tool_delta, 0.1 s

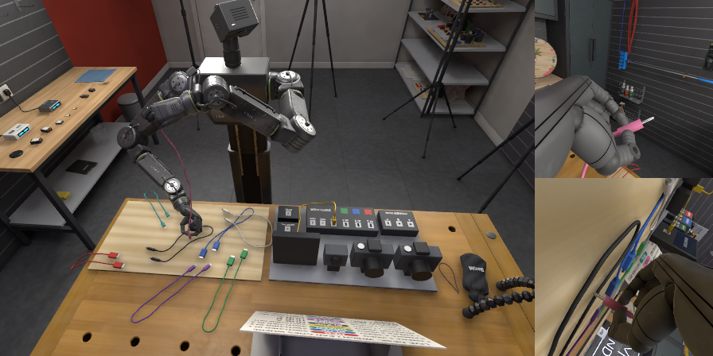R -317 884 652, -10 35 -93, 99 12 -6, 1, tips 14 27 91, 16 45 92, 6 37 60, -8 34 54, -18 33 48. L -337 416 709, -73 58 36, 58 26 77, 1, tips 15 -27 90, 16 -44 92, 6 -38 52, -9 -36 47, -19 -35 43. Base. Camera 925, -2 68 74, 100 4 0

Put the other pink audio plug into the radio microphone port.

R496500499500500500499t501512494i502490494m500500498r500500499l501500498 L493503503500499500499t501494497i501505498m500500500r500500500l500500500 B500500500
